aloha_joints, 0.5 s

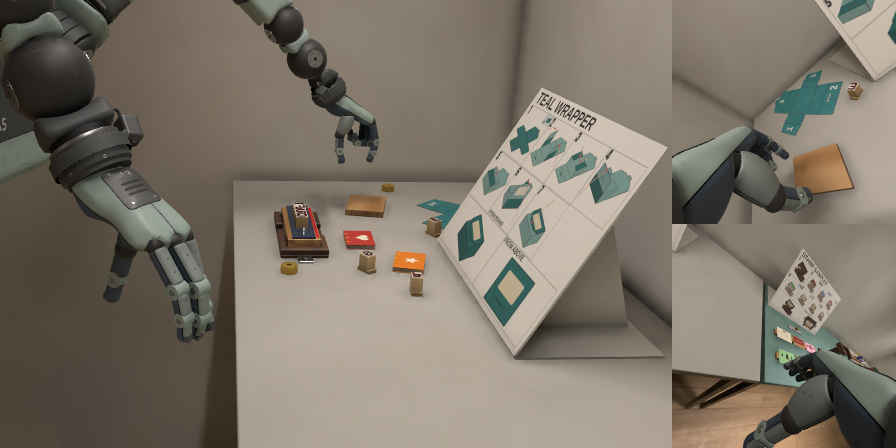R joints 149 65 40 115 69 10 -28, 483 -380 175, 0 0 -100, 94 -34 0, 81, tips 13 -10 103, 18 89 104, 3 90 105, -11 90 102. L joints 146 31 -24 99 2 0 -7, 504 501 101, 2 -6 -100, -84 -54 1, 29, tips 13 -10 105, 13 -66 105, 5 -37 62, -8 -33 55. Torso joints 673. Base. Camera 738 -972 461, -17 93 -31, 98 19 4
[2.545, 0.544, -0.412, 1.733, 0.042, -0.009, -0.123, 0.36, 0.013, -0.010, 0.105, 0.013, -0.066, 0.105, 0.005, -0.037, 0.062, -0.008, -0.033, 0.055, 2.606, 1.127, 0.700, 2.001, 1.204, 0.179, -0.482, 1.00, 0.013, -0.010, 0.103, 0.018, 0.089, 0.104, 0.003, 0.090, 0.105, -0.011, 0.090, 0.102, 0.673, 0.000, 0.000, 0.000]

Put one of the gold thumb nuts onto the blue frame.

[2.274, 0.656, -0.375, 1.189, 0.067, -0.280, -0.059, 0.35, 0.013, -0.011, 0.105, 0.013, -0.068, 0.105, 0.005, -0.037, 0.063, -0.008, -0.033, 0.056, 2.606, 1.127, 0.699, 2.002, 1.204, 0.179, -0.482, 1.00, 0.013, -0.010, 0.103, 0.018, 0.089, 0.104, 0.003, 0.090, 0.105, -0.011, 0.090, 0.102, 0.673, 0.000, 0.000, 0.000]
